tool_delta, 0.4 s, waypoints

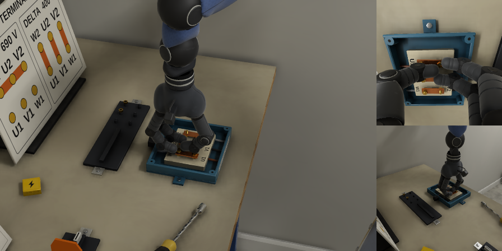R -2 884 1083, 2 100 4, -94 1 33, 0, tips 0 -12 159, 15 13 161, -15 1 156. Base. Camera 1718, 1 60 80, 100 -2 0

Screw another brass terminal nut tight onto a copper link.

R500500502501500528500t500515490i500484491m500497497 B500500500
